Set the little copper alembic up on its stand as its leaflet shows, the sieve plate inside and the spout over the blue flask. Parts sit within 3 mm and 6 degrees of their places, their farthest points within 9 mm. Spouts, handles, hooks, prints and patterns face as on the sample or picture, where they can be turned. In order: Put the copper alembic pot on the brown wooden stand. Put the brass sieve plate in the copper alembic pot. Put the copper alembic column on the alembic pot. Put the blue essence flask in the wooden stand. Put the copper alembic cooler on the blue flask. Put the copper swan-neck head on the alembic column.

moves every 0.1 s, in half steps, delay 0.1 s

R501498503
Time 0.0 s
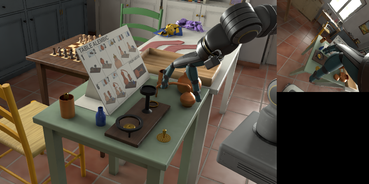C529 R530582402500600500425500566081t513490603i520589604m505590605e624540417

hold
Ri501500500
Rm501500500
Ri502500500m502500500
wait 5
B501504503
B504514510
B507527520
B511541530
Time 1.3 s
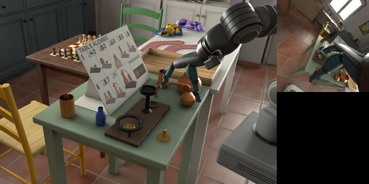C529 R529582401500600500424500565081t513490603i520589604m505590605e622540416

R496502500 B513552538
B515560544
B515563547
B515563547
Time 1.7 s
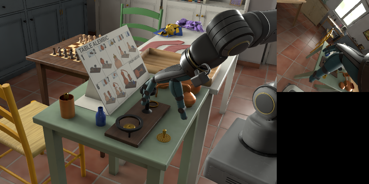C529 R515582379500600500418500557081t513490603i520589604m505590605e608540403

B514559544
B512552538
B510542531
B508530522
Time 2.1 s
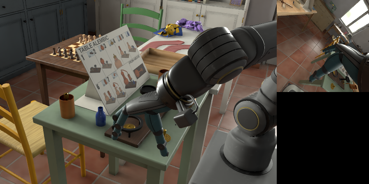C529 R503583349500600500412500547081t513490603i520589604m505590605e591540385

B504515512
hold
hold
hold
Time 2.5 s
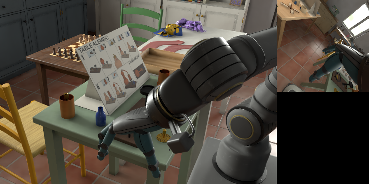C529 R500583339500600500410500543081t513490603i520589604m505590605e587540379

hold
hold
hold
hold
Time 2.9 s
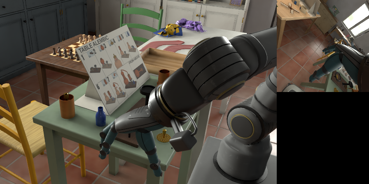C529 R500583340500600500410500543081t513490603i520589604m505590605e587540379

Re495496508
Re486492517
Rt500501500i500499500m500499500e480488528
R506498523500506500500
R516500553500516500500
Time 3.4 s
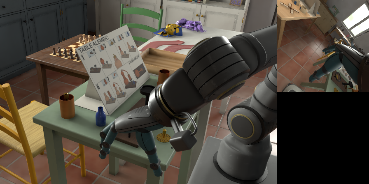C529 R500583340500600500410500543081t513490603i520588604m505589605e585539381

R528500589499532502500
R539502618497544501500
R547500635496554502500
R550500644496562502500
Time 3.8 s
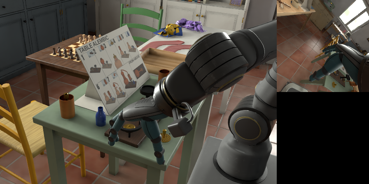C529 R503583350499600500416499555081t513491603i520588604m505589605e590538385

R552500648496568502500e570524495
R551502649498572503500e550516511
R551504649498576503500e533506526
R550504648498580503500e521500535
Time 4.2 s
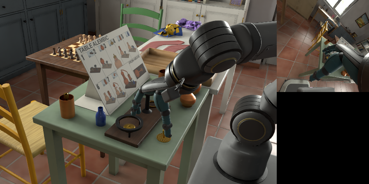C529 R511583373497600498440500580081t513491603i520588604m505589605e602542385

R550506648500584504500e513498532
R551506647501586503500e506498523
R550508644502586504500e502500504
R548508643502586504500e495500490
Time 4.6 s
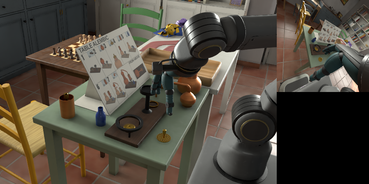C529 R518584396494600498480501598081t513491603i520588604m505589605e605542390

R548508640502586504500
R547508642502586504500
R547510642502586504500
R548512643504586505500
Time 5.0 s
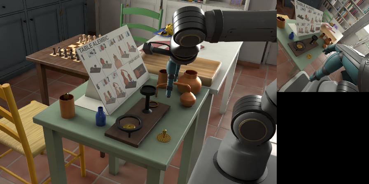C529 R526585418491600501526501597081t513491603i520588604m505589605e604542388

R550512644505586503500
R550512644505586503500
R549514646505584503500
R549516646505582503500
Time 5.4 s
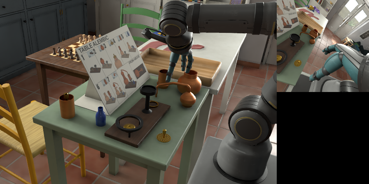C529 R533587440491599507567501575081t513491603i520588604m505589605e595539387

R548518647506578502500
R548518647506574502500
R548520647507570500500
R549522646507566500500
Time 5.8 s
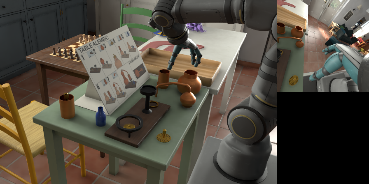C529 R541590463494599512592501539081t513491603i520588604m505589605e582536396

R549524646507558500500
R549528646504550500500
R549530646504536500500
R549532646
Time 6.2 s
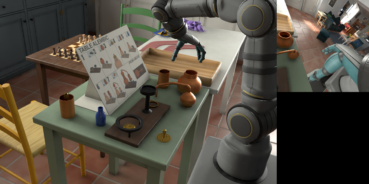C529 R548593486499599516600500507081t513491603i520588604m505589605e570537412

R547534645
R548538643
R547544642
R548548640
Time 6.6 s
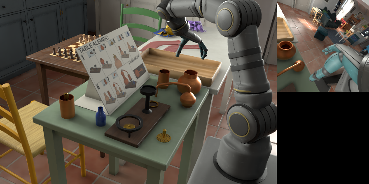C529 R556599508500599516600500497081t513491603i520588604m505589605e564543429

R546556636
R545564634
R540578626
R536590618
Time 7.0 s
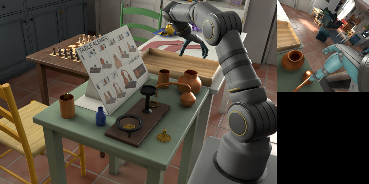C529 R563607530501599517600500497081t513491603i520588604m505589605e560556446

R529596592
R520592565502500501500
R512568536
R505540518
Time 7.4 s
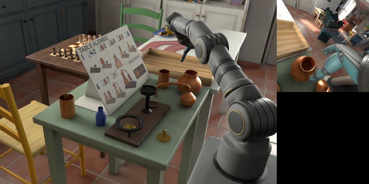C529 R567621546501599517600500498081t513491603i520588604m505589605e561576460

hold
hold
hold
hold
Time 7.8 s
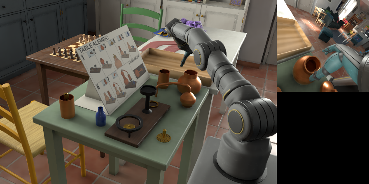C529 R568626548500599517600500497081t513491603i520588604m505589605e561581462

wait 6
R498526503
R496552507
R495574511
R497572512
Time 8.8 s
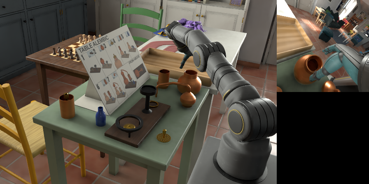C529 R568631549500599517600500498081t513491603i520588604m505589605e561582462

R499552509501500498500
hold
hold
hold
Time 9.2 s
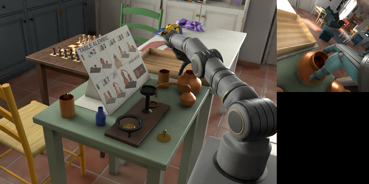C529 R568639550501598518600500497081t513491603i520588604m505589605e560589464

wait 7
Rt500501501i500499501
R500500500499500502500t500510501i500491501m500494500
Rt500516501i500485501m500488500
Ri500488500m500488500
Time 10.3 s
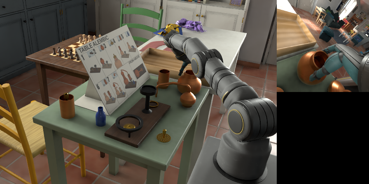C529 R568639550501598518600500498081t513493604i520585605m505587605e560589464

Rt500510500i500491500m500488500
Ri500498500m500498500
R500496500t501522498i499490500m500492499
R499478497500498500500t502537493i499483499m500485498
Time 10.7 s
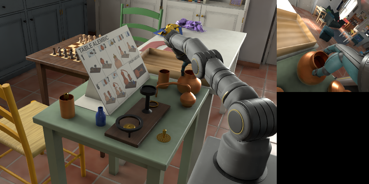C529 R568639550500599517600500498060t513504604i520575605m505576605e561590464

R499452497500496500500t503541490i498479499m500482497
R495414492502490501500t504542488i498476497m500479496
R489384484500484500500
R476368470500480500500t504540489m500480496
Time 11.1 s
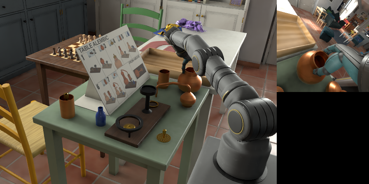C529 R568634550500599517600500499056t512507605i520575606m505576605e561585463

R466366457500476500500t504535491i498480498m500483497e501382443
R454374442500474500500t503529494i499484499m500486498
R444386428500472500500t502522497i499487500m500490499
R434402415498470499500t502517498i499490500m500492499
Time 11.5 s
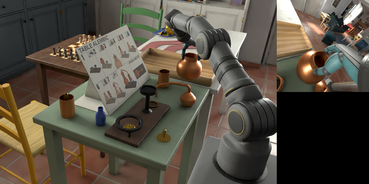C529 R563614544497598517599501512056t513507605i520575605m505575605e560567455

R425416406498468499500t501514499i499491500m500494500
R420432399498468499500
R417446397498466499500t501520498i499488499m500492499
R414460393498466499500t502530495i498483499m500487498
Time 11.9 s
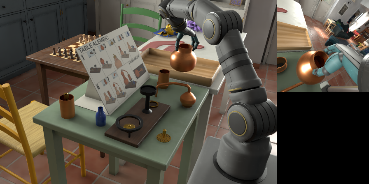C529 R552599530495599516596500528057t513505604i520575605m505575605e560551440

R411470391498466499500t504540490i498478498m500482497
R410482388497466501500t504539490i498479498
R408492388499466502500
R409502389497466501500t503537491m500483497
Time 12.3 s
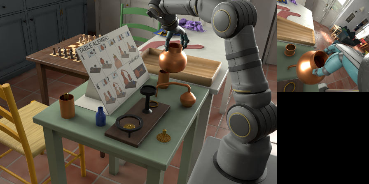C529 R538594513493599515589500546056t513506604i520575605m505575605e562542426

R409510389498466499500t502532494i498482499m500485498
R409518389498466499500t502527495i499485499m500488498
R411526391500466500500t502522497i499488500m500491499
R413536392500468500500t501519498i499489500m500492499
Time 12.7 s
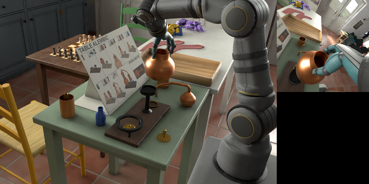C529 R524596495490599513579500562056t513506605i520575605m505575605e565538416

R415544395498468499500t501517499i499490500m500493500
R417556399498470499500i499489500
R420568406497472501500t501523497i499487499m500491499
R429584414497474501500t502532494i498482499m500486498
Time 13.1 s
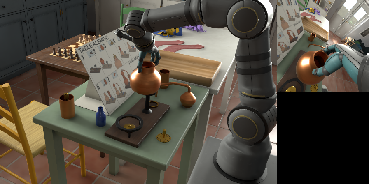C529 R510602478489599511566500575057t513505605i520575605m505575605e565538412

R439596428497476501500t503540489i498478497m500482496
R458594447500480500500m500482496
R474582467500486500500t503539490e474510519
R488554485t503536492i498480499m500484497
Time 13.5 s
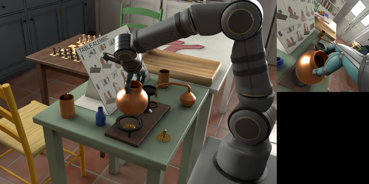C529 R500617465487599508556500583056t513506605i520575605m505575605e560539412

R496528495t502530494i498483499m500487498
R500508500499498502500t502524497i499487500m500490499
R500500500t501519498i499489500m500493499
Rt501516499i499490500m500494500
